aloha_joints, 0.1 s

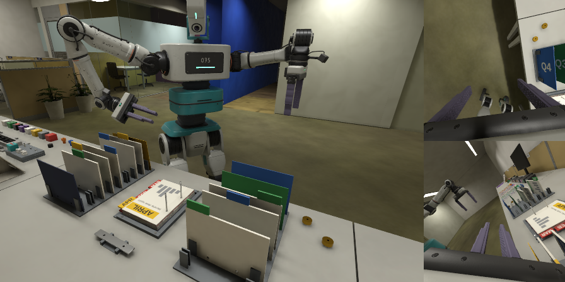R joints -9 118 -91 136 -128 -76 27, 212 -288 248, 75 64 -19, 34 -61 -72, 27. L joints 101 36 -88 83 -82 100 -103, 520 201 301, 0 0 -100, 49 -87 0, 128. Torso joints 384. Base. Camera 1130 -510 512, -81 45 -38, 48 87 1
[1.758, 0.626, -1.531, 1.452, -1.437, 1.738, -1.793, 1.00, -0.159, 2.063, -1.591, 2.367, -2.239, -1.323, 0.469, 0.21, 0.384, 0.000, 0.000, 0.000]

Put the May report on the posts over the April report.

[1.759, 0.627, -1.530, 1.452, -1.437, 1.738, -1.793, 1.00, -0.192, 2.161, -1.637, 2.247, -2.319, -1.397, 0.492, 0.21, 0.384, 0.000, 0.000, 0.000]
